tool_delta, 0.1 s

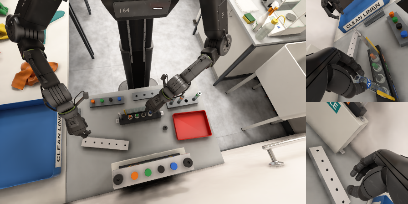R -249 637 111, 0 100 0, 37 0 -93, 16, tips 13 25 104, 20 54 105, 5 54 105, -8 34 56, -18 33 50. L 43 668 235, -3 100 2, 86 1 52, 12, tips 12 -26 104, 20 -51 106, 5 -52 105, -9 -36 47, -17 -33 45. Base. Camera 829, 7 93 36, 100 -8 0

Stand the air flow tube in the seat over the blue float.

R500500500500500500501t500500500i500500500m500500500r500500500l501500499 L499500508500500500488t502486496i498508497m499506498r500501499l501500500 B500500500
